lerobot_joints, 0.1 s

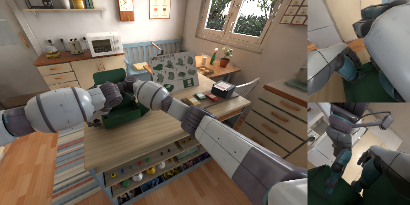R joints 86 17 -56 58 139 -69 -93, 819 124 124, -5 77 -63, -23 61 76, 67, tips 23 10 151, 30 97 155, 6 98 154. L joints 104 29 -91 99 54 -108 170, 770 96 39, 37 -13 -92, 6 -98 17, 23, tips 25 -35 153, 30 -79 154, 6 -78 153. Torso joints 458. Base. Head -19 38. Camera 209 -28 549, 75 -26 -61, -33 -95 0
{"right_j1.pos": 86.3, "right_j2.pos": 16.6, "right_j3.pos": -56.2, "right_j4.pos": 57.8, "right_j5.pos": 139.4, "right_j6.pos": -68.9, "right_j7.pos": -93.4, "right_grip.pos": 56, "right_thumb_x.pos": 23.4, "right_thumb_y.pos": 10.1, "right_thumb_z.pos": 151.1, "right_index_x.pos": 29.7, "right_index_y.pos": 97.0, "right_index_z.pos": 154.6, "right_middle_x.pos": 5.8, "right_middle_y.pos": 98.0, "right_middle_z.pos": 154.2, "left_j1.pos": 104.1, "left_j2.pos": 28.8, "left_j3.pos": -90.6, "left_j4.pos": 98.8, "left_j5.pos": 54.0, "left_j6.pos": -107.9, "left_j7.pos": 169.8, "left_grip.pos": 19, "left_thumb_x.pos": 25.3, "left_thumb_y.pos": -35.0, "left_thumb_z.pos": 153.4, "left_index_x.pos": 30.1, "left_index_y.pos": -79.2, "left_index_z.pos": 153.8, "left_middle_x.pos": 5.9, "left_middle_y.pos": -77.9, "left_middle_z.pos": 153.4, "t1.pos": 458.1, "forward.pos": 0.0, "left.pos": 0.0, "turn_left.pos": 0.0, "pan.pos": -19.0, "tilt.pos": 37.9}

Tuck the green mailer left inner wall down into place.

{"right_j1.pos": 87.0, "right_j2.pos": 23.2, "right_j3.pos": -58.0, "right_j4.pos": 64.5, "right_j5.pos": 138.2, "right_j6.pos": -64.6, "right_j7.pos": -89.0, "right_grip.pos": 46, "right_thumb_x.pos": 21.7, "right_thumb_y.pos": 17.5, "right_thumb_z.pos": 153.1, "right_index_x.pos": 29.7, "right_index_y.pos": 91.3, "right_index_z.pos": 154.6, "right_middle_x.pos": 5.8, "right_middle_y.pos": 90.7, "right_middle_z.pos": 154.2, "left_j1.pos": 106.4, "left_j2.pos": 29.6, "left_j3.pos": -89.4, "left_j4.pos": 101.7, "left_j5.pos": 55.9, "left_j6.pos": -110.5, "left_j7.pos": 169.1, "left_grip.pos": 24, "left_thumb_x.pos": 20.0, "left_thumb_y.pos": -31.0, "left_thumb_z.pos": 152.9, "left_index_x.pos": 30.1, "left_index_y.pos": -82.9, "left_index_z.pos": 154.7, "left_middle_x.pos": 5.9, "left_middle_y.pos": -81.9, "left_middle_z.pos": 154.2, "t1.pos": 458.4, "forward.pos": 0.0, "left.pos": 0.0, "turn_left.pos": 0.0, "pan.pos": -18.9, "tilt.pos": 37.9}
